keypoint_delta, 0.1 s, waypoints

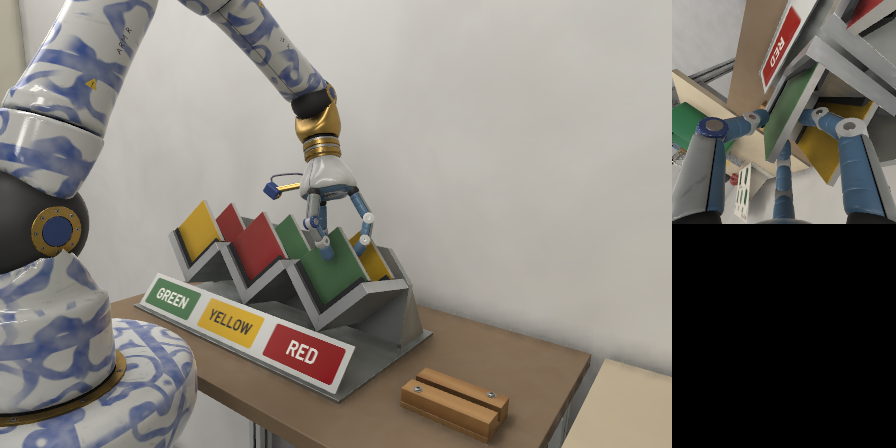R 9 208 719, 18 91 -38, 59 21 78, 38, tips 0 -28 146, 23 13 146, -23 13 146. Base. Camera 381, 0 22 97, 100 -2 0

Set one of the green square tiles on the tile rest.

R499501498499500499504501506t500498500i502501501m498501501 B500500500
